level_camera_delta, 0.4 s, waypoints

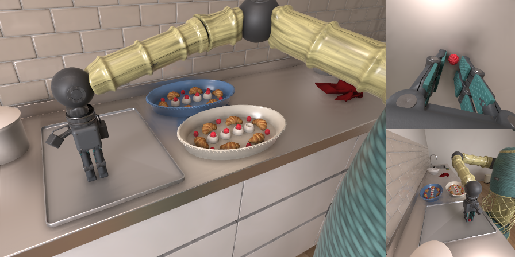R -253 452 526, 1 100 1, -46 0 89, 26. Base. Camera 475, 0 53 85, 100 -1 0

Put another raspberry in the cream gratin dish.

R500499500500500500490 B500500500
